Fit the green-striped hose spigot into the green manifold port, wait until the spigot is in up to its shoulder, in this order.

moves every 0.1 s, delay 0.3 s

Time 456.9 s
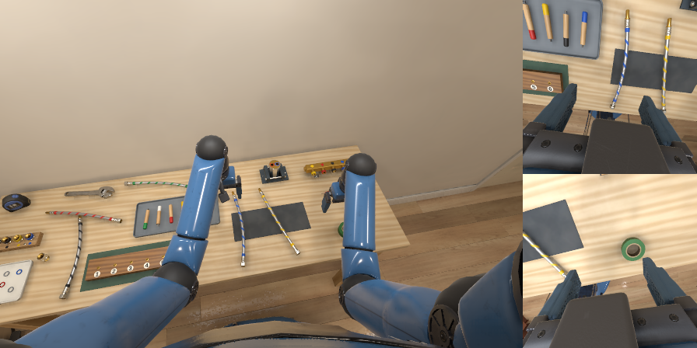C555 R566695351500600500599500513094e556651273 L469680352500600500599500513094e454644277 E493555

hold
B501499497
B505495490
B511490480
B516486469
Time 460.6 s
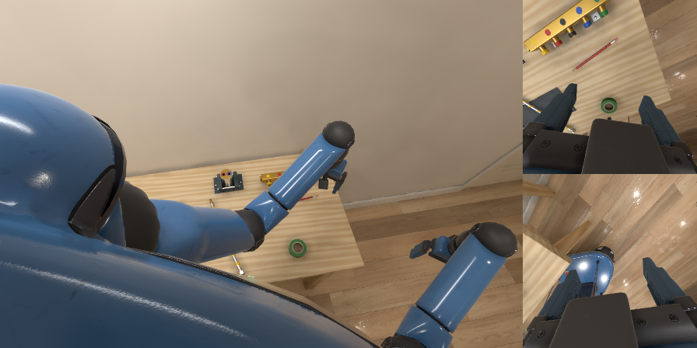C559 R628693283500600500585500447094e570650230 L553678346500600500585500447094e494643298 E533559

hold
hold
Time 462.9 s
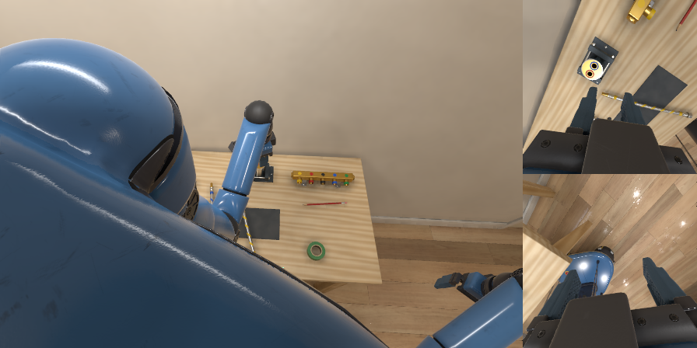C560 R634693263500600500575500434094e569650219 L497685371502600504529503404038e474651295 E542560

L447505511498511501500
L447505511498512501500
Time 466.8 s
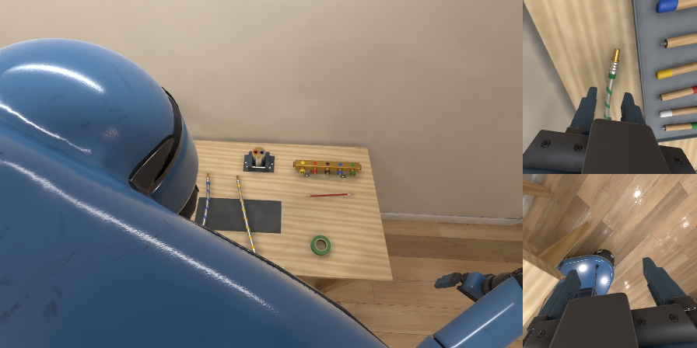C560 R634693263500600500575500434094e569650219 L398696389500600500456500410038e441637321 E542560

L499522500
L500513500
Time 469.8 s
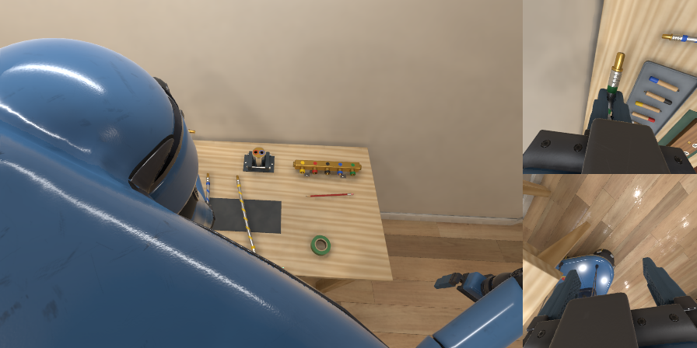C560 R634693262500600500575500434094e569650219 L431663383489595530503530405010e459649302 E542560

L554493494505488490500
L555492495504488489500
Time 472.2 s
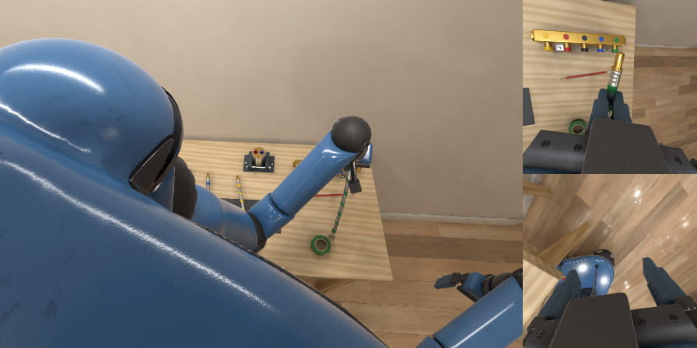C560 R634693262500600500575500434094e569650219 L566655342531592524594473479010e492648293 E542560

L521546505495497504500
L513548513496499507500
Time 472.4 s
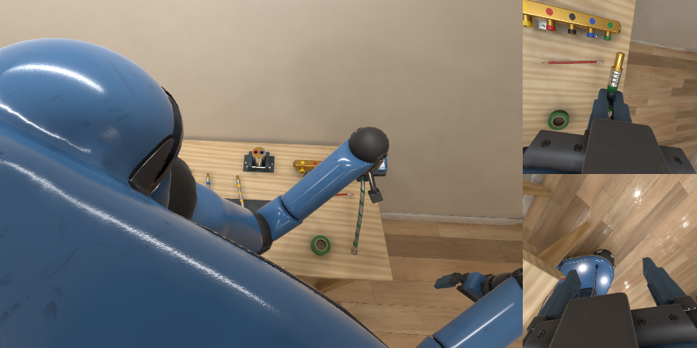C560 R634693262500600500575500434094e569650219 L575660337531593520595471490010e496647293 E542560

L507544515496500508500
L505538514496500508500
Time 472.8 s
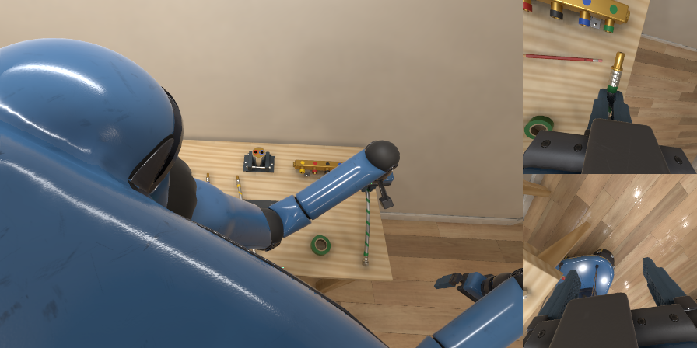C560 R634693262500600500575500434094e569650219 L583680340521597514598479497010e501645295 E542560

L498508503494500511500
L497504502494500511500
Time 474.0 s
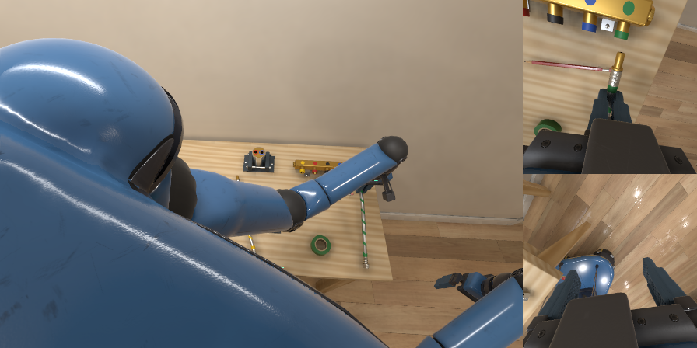C560 R634693262500600500575500434094e569650219 L583692344500600502600500498010e514636303 E542560

L499516500
L500515501
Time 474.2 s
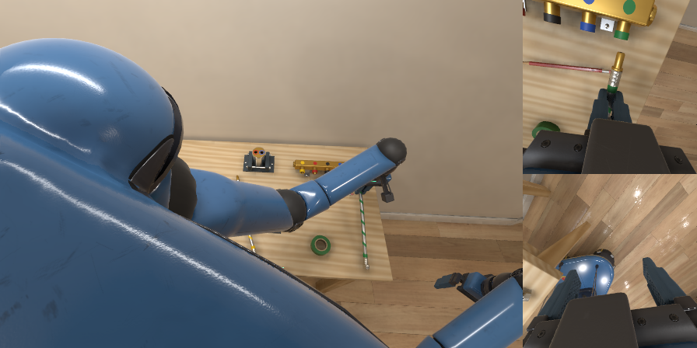C560 R634693262500600500575500434094e569650219 L583694344499600502600501498010e514636303 E542560

L500510502
L500505504
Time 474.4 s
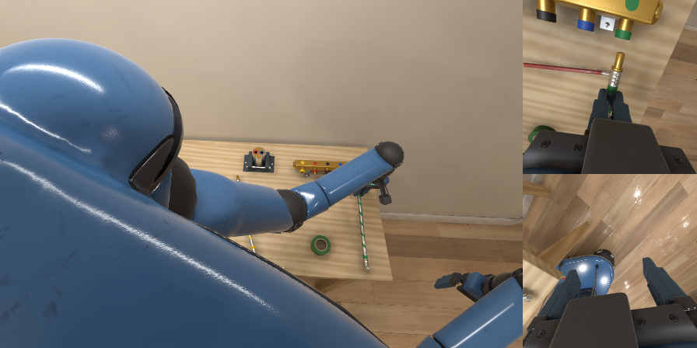C560 R634693262500600500575500434094e569650219 L583698344499600502600501498010e514636303 E542560

L500501505
L500499505
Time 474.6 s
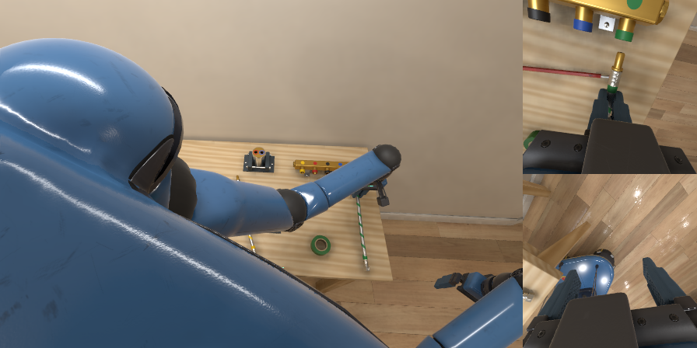C560 R634693262500600500575500434094e569650219 L583701344499600501600501498010e514636303 E542560

L500499505
L500499505
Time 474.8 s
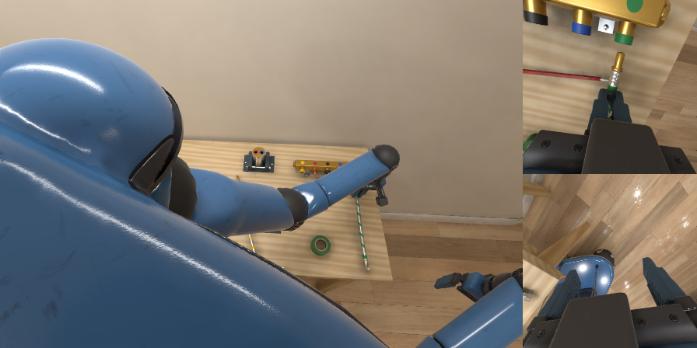C560 R634693262500600500575500434094e569650219 L583702345500600501600501498010e514636304 E542560

L500499504
L500500504
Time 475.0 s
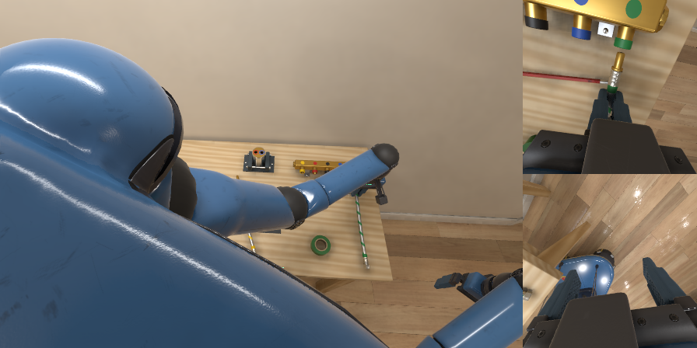C560 R634693262500600500575500434094e569650219 L583702346500600502600500498010e514636304 E542560

L500500504
L500499503
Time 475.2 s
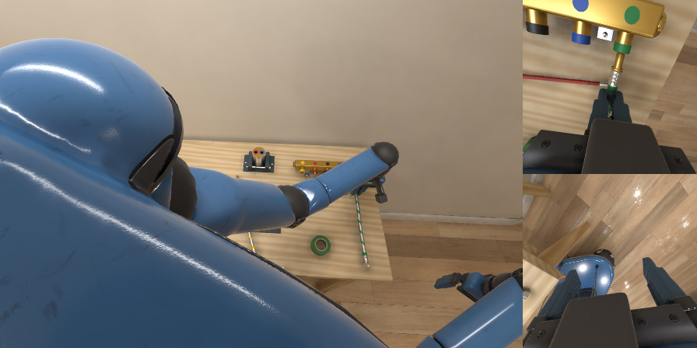C560 R634693262500600500575500434094e569650219 L583702347500600502600500498010e515635305 E542560

L500499502
hold
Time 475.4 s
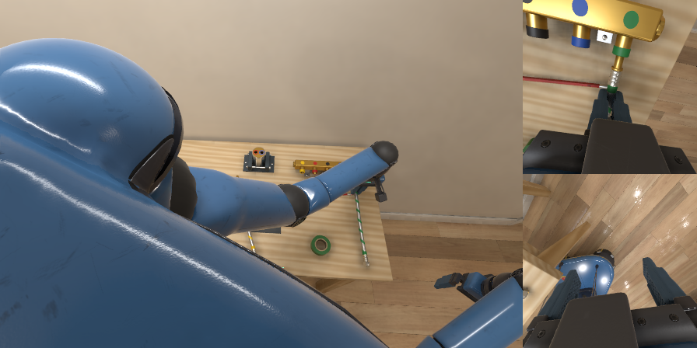C560 R634693262500600500575500434094e569650219 L583702348499600501600501498010e515635306 E542560

hold
L500499505500500499500
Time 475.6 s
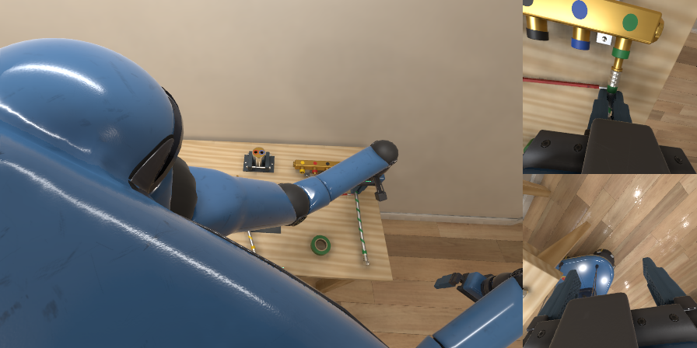C560 R634693262500600500575500434094e569650219 L583702348500600501600501498010e515634306 E542560

L501499508
L501499510501500499500
L501499512
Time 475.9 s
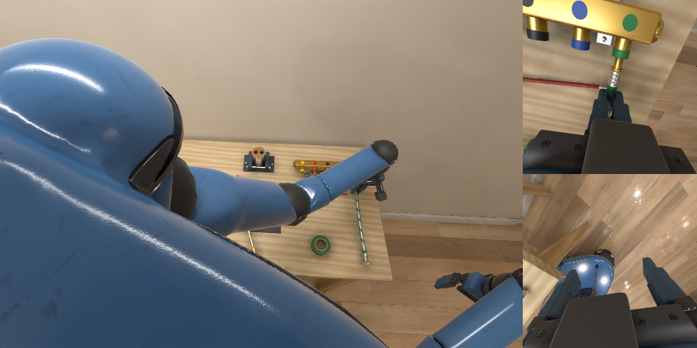C560 R634693263500600500575500434094e569650219 L583702349500600501600500498010e515634306 E542560

L500499512502500500500
L501499513
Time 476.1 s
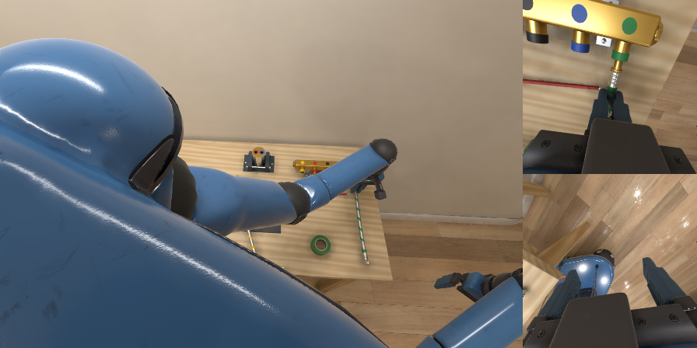C560 R634693263500600500575500434094e569650219 L583702350500600500600500498010e516634307 E542560

L501499515
L501498518503500499500
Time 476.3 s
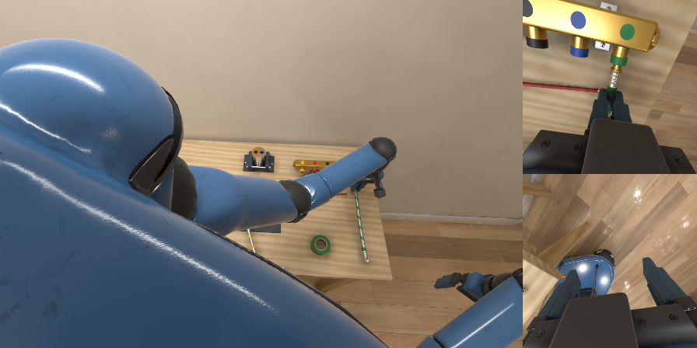C560 R634693263500600500575500434094e569650220 L583702351500600501600500498010e516633308 E542560

L502498520504500499500
L502498520
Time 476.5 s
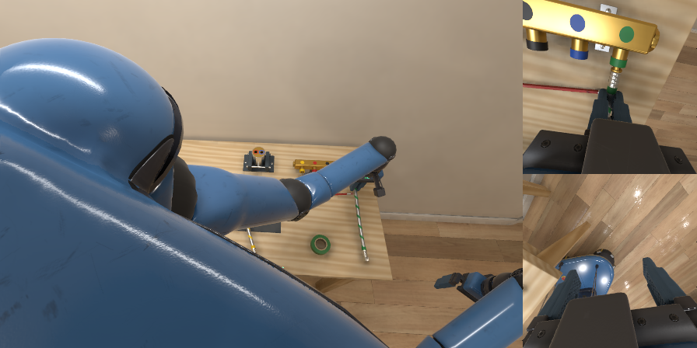C560 R634693263500600500575500434094e569650220 L583702352500600500600500497010e517633309 E542560

L502498521
L502498522
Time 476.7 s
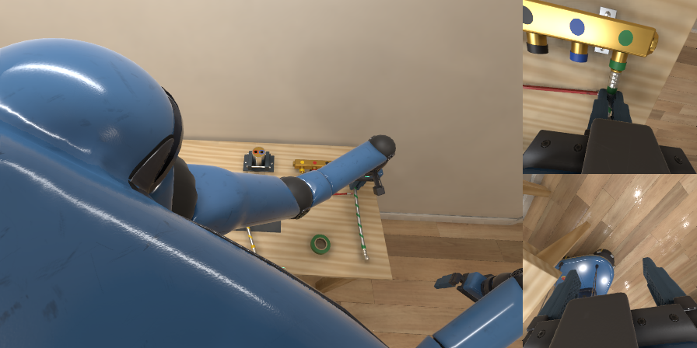C560 R634693263500600500575500434094e569650221 L583702354500600500600500497010e517632311 E542560

hold
hold
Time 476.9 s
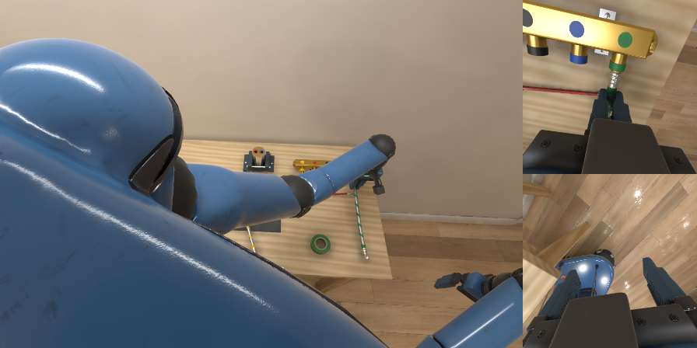C560 R634693263500600500575500434094e569650221 L583702354499600500600501497010e518631312 E542560

L502498517
L501498511
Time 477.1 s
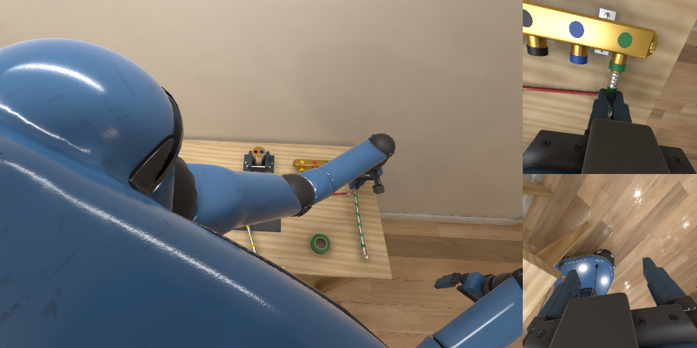C560 R634693264500600501575500434094e569650221 L583702355499600499600501497010e518631313 E542560

L501498506504499499500
L500498502502499499500
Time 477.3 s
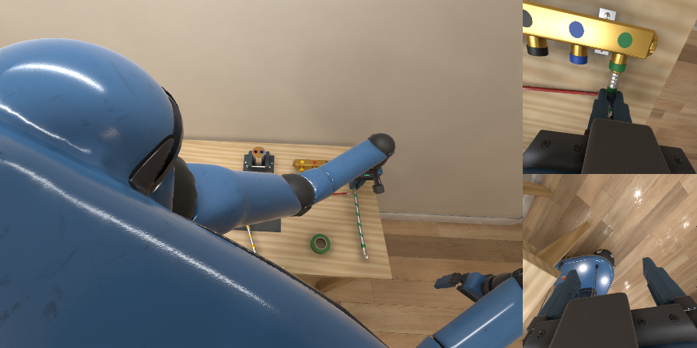C560 R634693264500600501575500434094e569650221 L583702355499600499600501496010e518631313 E542560

L500498499
L500499497
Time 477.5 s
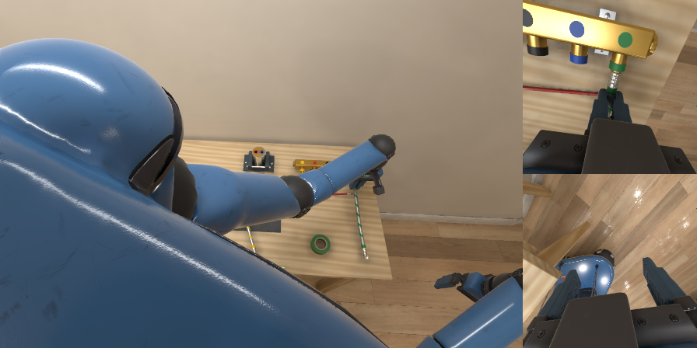C560 R634693263500600500575500434094e569650220 L583702353500600500600500497010e517632311 E542560

L499499498
L499499499500500500500
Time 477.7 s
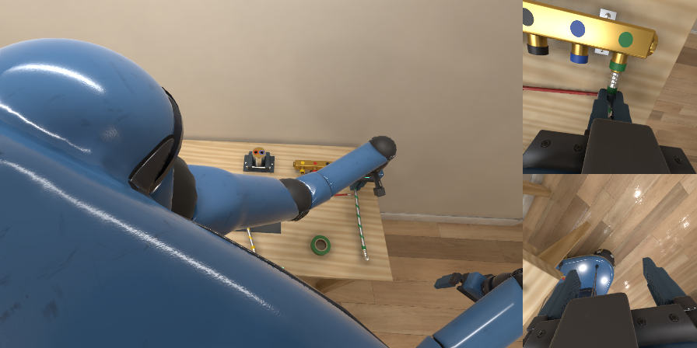C560 R634693263500600500575500434094e569650219 L583702352500600501600500497010e516633309 E542560

hold
hold
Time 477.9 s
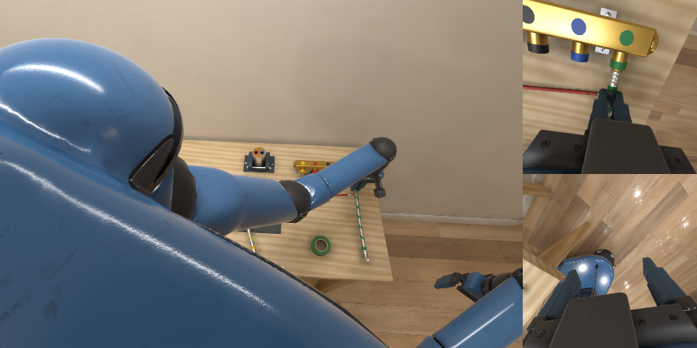C560 R634693262500600500575500434094e569650219 L583702351501600502600499498010e516634307 E542560

L500499500500500500527
L500500502
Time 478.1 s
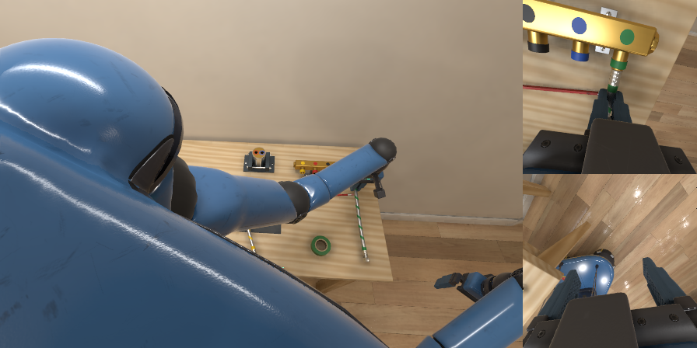C560 R634693262500600500575500434094e569650219 L583702351501600502600499498010e515634307 E542560

L500499502
L500498501
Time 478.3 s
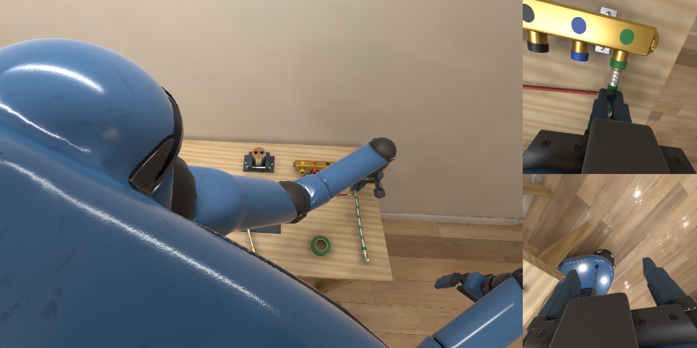C560 R634693262500600500575500434094e569650219 L583702351501600502600499498010e515634307 E542560

L500494500
L499489499
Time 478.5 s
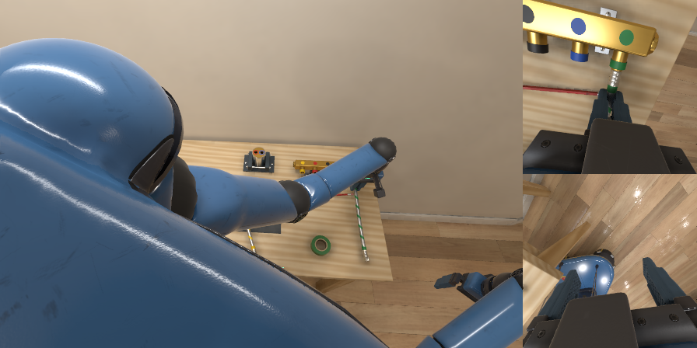C560 R634693262500600500575500434094e569650219 L583702352501600502600499498010e516633308 E542560

L499479496
L500469492
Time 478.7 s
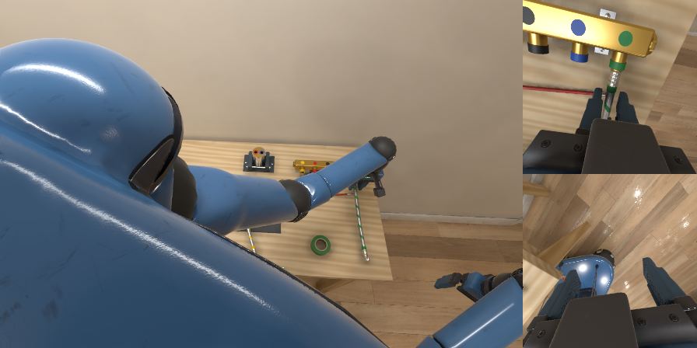C560 R634693263500600500575500434094e569650219 L583702352501600502600499498024e516633308 E542560

L500465487
L499469484500500500500
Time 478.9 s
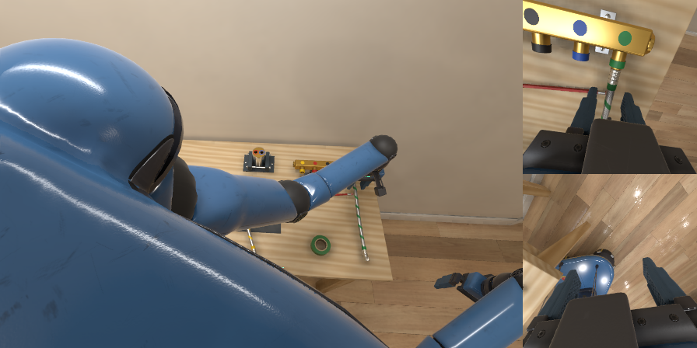C560 R634693262500600500575500434094e569650219 L583699352501600502600499498037e515634307 E542560

L499478486
L499487491
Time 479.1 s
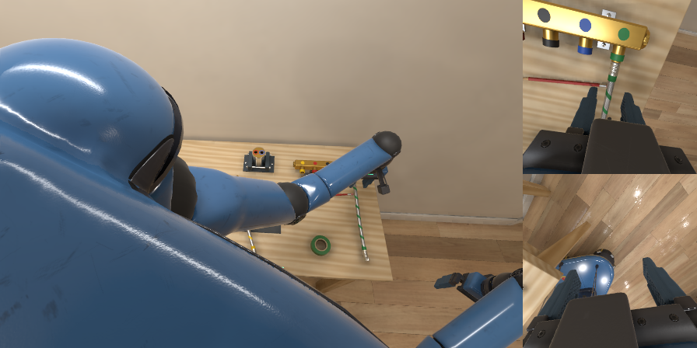C560 R634693262500600500575500434094e569650219 L583693350501600502600499498037e515635306 E542560

L499494496
hold
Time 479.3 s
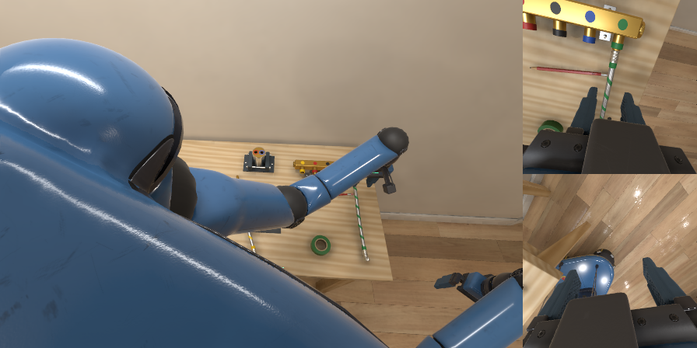C560 R634693262500600500575500434094e569650219 L583686347501600502600499498037e514636305 E542560

hold
hold
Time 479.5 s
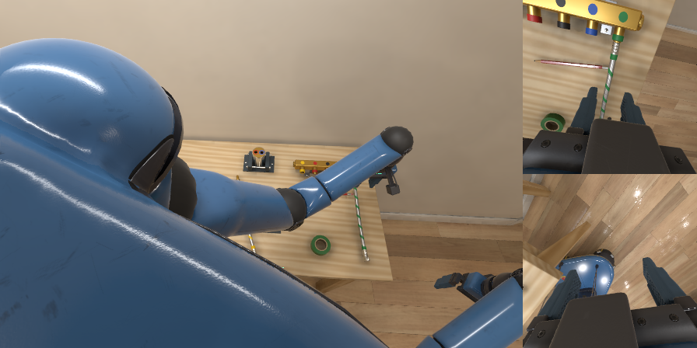C560 R634693263500600500575500434094e569650219 L583682345501600502600499498037e514636304 E542560

hold
hold
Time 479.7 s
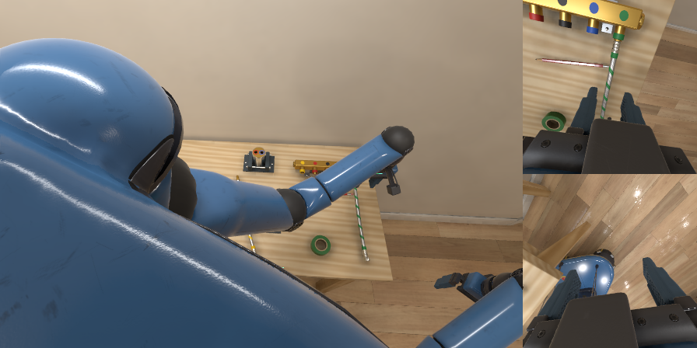C560 R634693262500600500575500434094e569650219 L583682344501600502600499498037e514636303 E542560

hold
hold
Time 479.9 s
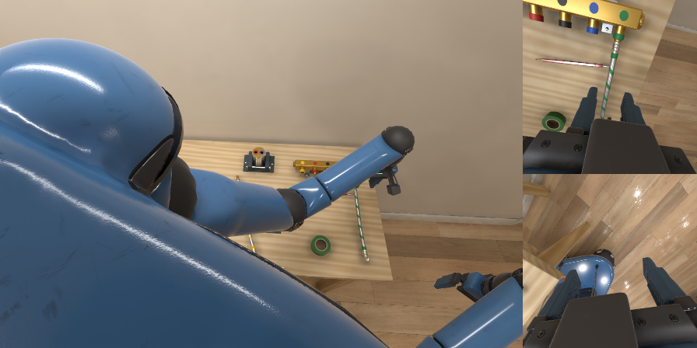C560 R634693262500600500575500434094e569650219 L583682344501600502600499498037e514636303 E542560

hold
hold
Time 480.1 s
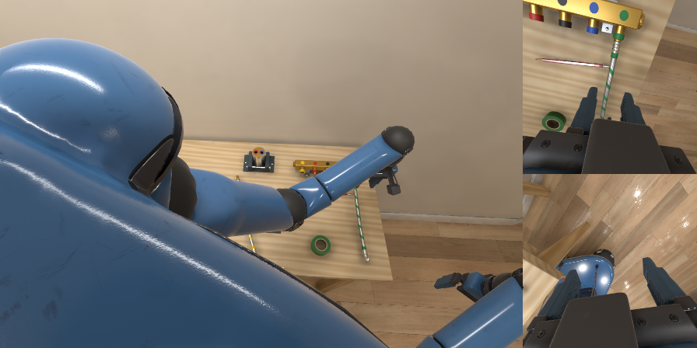C560 R634693262500600500575500434094e569650219 L583682344501600502600499498037e514636304 E542560

hold
hold
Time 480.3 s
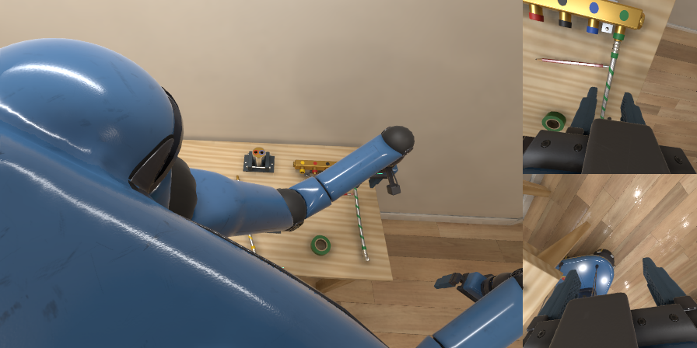C560 R634693262500600500575500434094e569650219 L583682344501600502600499498037e514636304 E542560

hold
hold
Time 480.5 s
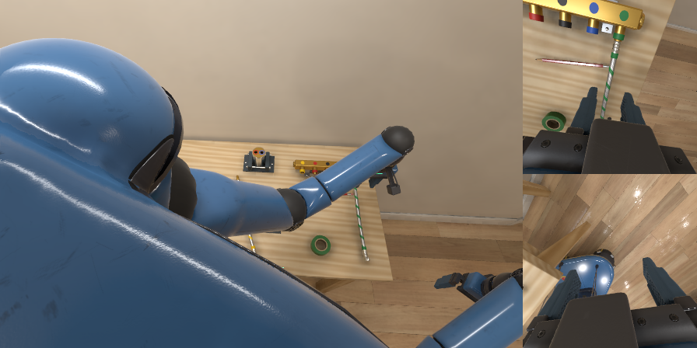C560 R634693262500600500575500434094e569650219 L583682344501600502600499498037e514636304 E542560

hold
hold
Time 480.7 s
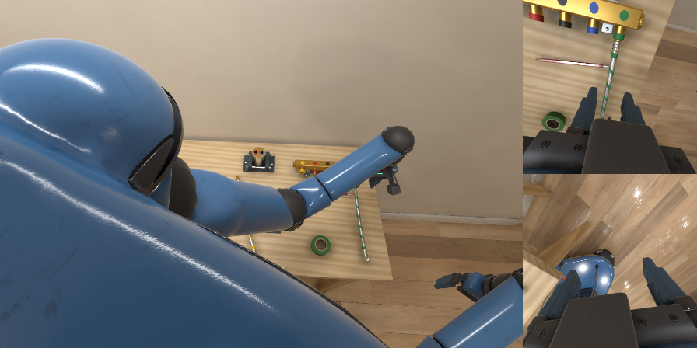C560 R634693262500600500575500434094e569650219 L583682344501600502600499498037e514636304 E542560

hold
hold
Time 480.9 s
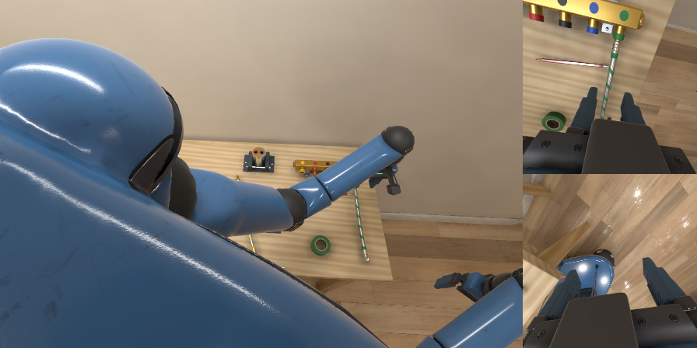C560 R634693262500600500575500434094e569650219 L583682344501600502600499498037e514636304 E542560

done
